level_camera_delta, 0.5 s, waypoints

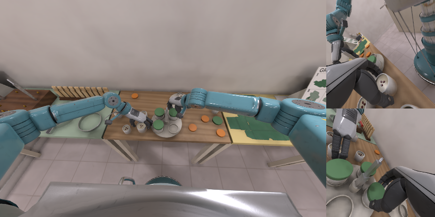R 62 519 365, -2 100 -1, -57 0 82, 50, tips 15 14 124, 21 80 126, 4 79 125. L -122 551 288, 0 100 0, -100 0 9, 67, tips 15 -5 124, 21 -87 126, 4 -88 125. Base. Head 2 53. Camera 1373, 0 80 60, 100 0 0

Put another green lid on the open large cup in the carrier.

R500498500500499499503t500499500i500502500m500501500 L500500500500500500501t500500500i500500500m500500500
